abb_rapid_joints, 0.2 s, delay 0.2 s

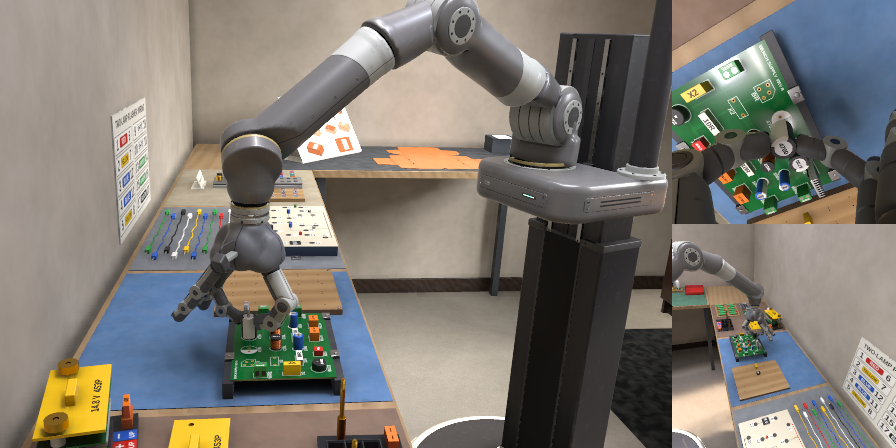R joints -15 58 -10 69 -8 62 37, 742 99 66, 1 -3 -100, 65 -76 3, 21, tips 0 -24 158, 30 112 168, 0 20 160, -30 106 171. Torso joints 801. Base. Camera 1043 994 518, -43 -85 -29, -90 44 3
MoveAbsJ [-14.8,58.2,-10.2,69.1,-8.3,62.0,36.8], vmax, fine, tool0;
g_MoveTo 20.6;
Set_thumb [0.0,-23.8,157.9];
Set_index [30.3,111.9,167.6];
Set_middle [0.0,20.1,160.0];
Set_ring [-30.3,105.8,171.0];
Set_torso [801.5];
Set_base [0.0,0.0,0.0];

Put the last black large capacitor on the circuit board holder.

MoveAbsJ [-14.7,58.2,-10.0,69.7,-7.8,60.7,37.1], vmax, fine, tool0;
g_MoveTo 5.9;
Set_thumb [0.0,-21.3,156.8];
Set_index [30.3,114.7,165.5];
Set_middle [0.0,16.3,158.9];
Set_ring [-30.3,106.4,170.3];
